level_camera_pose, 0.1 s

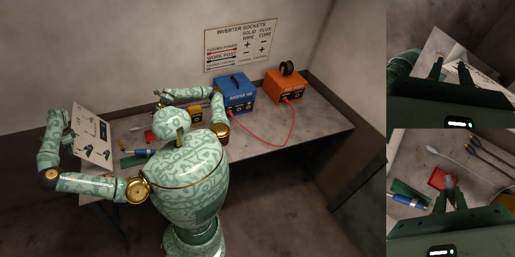R -235 1002 1033, -35 92 20, 51 1 86, 21. L -645 898 684, -14 98 -12, -61 1 79, 37. Base. Camera 2020, -2 74 67, 100 3 0
R441750508465592520551501586021 L339725421486598488439501579037 B500500500

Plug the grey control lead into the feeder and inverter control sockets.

R434750505464591519547501588000 B498492480
